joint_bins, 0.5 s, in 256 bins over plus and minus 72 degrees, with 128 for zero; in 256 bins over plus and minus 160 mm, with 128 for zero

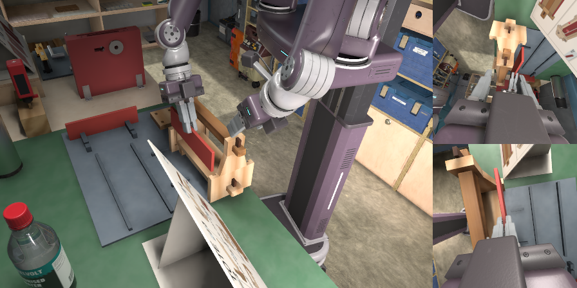R joints -33 44 33 63 40 38 -104, 437 161 165, -10 41 -91, 97 25 0, 7. L joints 42 16 38 98 39 54 29, 349 297 250, 13 -57 -81, 98 22 1, 56. Torso joints 875. Camera 594 810 656, -26 -73 -63, -95 30 4

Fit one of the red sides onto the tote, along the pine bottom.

128 131 123 132 130 126 126 0 128 128 128 128 128 128 128 152 128
